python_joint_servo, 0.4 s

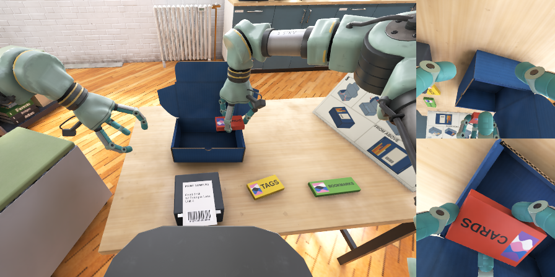R joints 110 14 -114 73 -94 95 109, 578 -80 898, -1 0 -100, -9 100 0, 60, tips 0 -38 146, 33 19 146, -33 19 146. L joints 88 60 -77 108 -98 86 74, 491 217 919, 15 -51 -85, 64 70 -31, 68, tips 0 42 147, 37 -21 147, -36 -21 146. Torso joints 243. Base. Head 0 44. Camera 108 1 1282, 71 0 -70, 0 -100 0
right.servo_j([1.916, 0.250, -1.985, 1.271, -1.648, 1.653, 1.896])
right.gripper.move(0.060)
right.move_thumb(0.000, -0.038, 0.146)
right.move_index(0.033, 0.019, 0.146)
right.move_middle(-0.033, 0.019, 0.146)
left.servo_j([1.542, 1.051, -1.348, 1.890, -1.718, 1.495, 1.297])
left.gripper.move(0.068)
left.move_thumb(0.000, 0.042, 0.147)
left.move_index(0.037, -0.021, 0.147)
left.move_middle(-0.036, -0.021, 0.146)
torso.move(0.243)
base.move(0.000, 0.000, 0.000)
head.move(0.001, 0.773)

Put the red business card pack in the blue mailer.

right.servo_j([1.825, 0.095, -1.959, 1.173, -1.665, 1.600, 2.070])
right.gripper.move(0.045)
right.move_thumb(0.000, -0.031, 0.144)
right.move_index(0.021, 0.013, 0.143)
right.move_middle(-0.021, 0.015, 0.144)
left.servo_j([1.542, 1.049, -1.348, 1.891, -1.719, 1.495, 1.299])
left.move_index(0.037, -0.021, 0.146)
left.move_middle(-0.036, -0.020, 0.146)
head.move(-0.001, 0.772)
